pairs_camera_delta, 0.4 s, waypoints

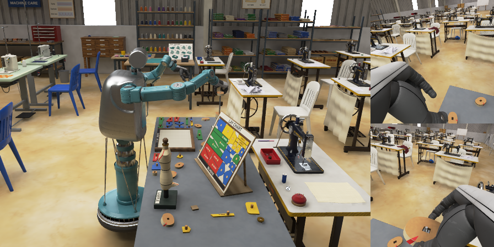R 254 -219 2319, 0 58 81, 100 0 0, 31, tips 15 12 125, 15 71 126, 6 45 63. L 17 -335 2544, 43 90 -7, -69 27 -67, 18, tips 15 -24 124, 15 -70 125, 7 -43 74. Base. Camera 854, 1 -94 -33

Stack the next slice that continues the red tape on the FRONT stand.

R: position x=-1 y=+76 z=+27 grip=-15 thumb thumb_x=+0 thumb_y=+14 thumb_z=-1 index index_x=+1 index_y=-13 index_z=-2 middle middle_x=+0 middle_y=+0 middle_z=+0 | L: position x=+0 y=+0 z=+0 index index_x=+0 index_y=+0 index_z=+0 middle middle_x=+0 middle_y=+0 middle_z=+0 | base forward=+0 left=+0 turn_left=+0.0
